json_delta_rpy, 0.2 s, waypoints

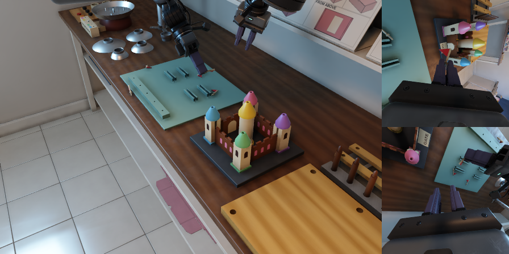R 387 178 276, -14 30 -94, -79 54 29, 25. L 261 221 172, 32 -62 -71, -5 -76 64, 9. Base. Camera 67 -816 748, 11 78 -61, 98 -17 -4

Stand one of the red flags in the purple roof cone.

{"right": {"position": {"x": -2.4, "y": 15.6, "z": 15.0}, "rotation": {"roll": -1.7, "pitch": 8.3, "yaw": -20.2}, "grip": 0.28}, "left": {"position": {"x": 13.2, "y": 18.0, "z": 20.0}, "rotation": {"roll": -2.2, "pitch": -14.8, "yaw": -10.3}, "grip": 0.07}, "base": {"forward": -0.5, "left": 0.1, "turn_left": 0.0}}
